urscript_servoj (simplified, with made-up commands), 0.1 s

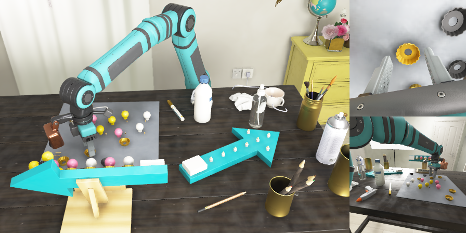R joints 15 18 82 0 79 26, 816 -206 36, 0 0 -100, 65 76 0, 51. Camera 1551 369 834, -75 -27 -60, -33 94 0
servoj([0.2658, 0.3210, 1.4299, -0.0005, 1.3843, 0.4466])
rq_move(136)

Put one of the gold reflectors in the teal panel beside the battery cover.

servoj([0.2659, 0.3215, 1.4366, -0.0004, 1.3772, 0.4466])
